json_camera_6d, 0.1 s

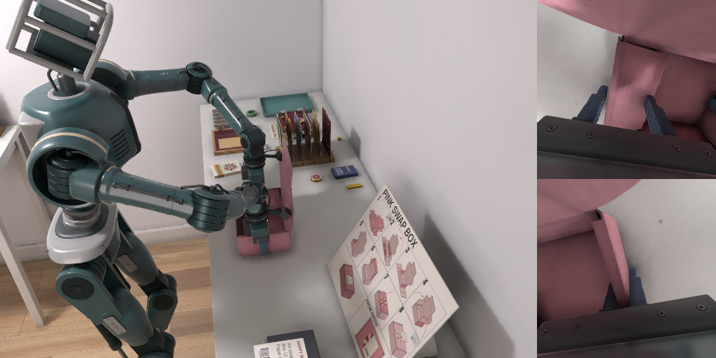R -13 207 1499, 14 82 56, 9 55 -83, 9. L -34 58 1637, 6 85 52, 8 52 -85, 58. Base. Camera 1027, -6 -83 -56
{"right": {"position": [-0.013, 0.207, 1.499], "rotation": [0.986, -0.165, -0.002, 0.091, 0.554, -0.827], "gripper": 0.009}, "left": {"position": [-0.034, 0.058, 1.637], "rotation": [0.995, -0.096, 0.039, 0.083, 0.518, -0.851], "gripper": 0.058}, "base": [0.000, 0.000, 0.000]}

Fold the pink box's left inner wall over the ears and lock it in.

{"right": {"position": [-0.014, 0.214, 1.505], "rotation": [0.987, -0.159, 0.001, 0.091, 0.557, -0.825], "gripper": 0.005}, "left": {"position": [-0.033, 0.071, 1.652], "rotation": [0.995, -0.093, 0.042, 0.086, 0.550, -0.830], "gripper": 0.054}, "base": [0.000, 0.000, 0.000]}
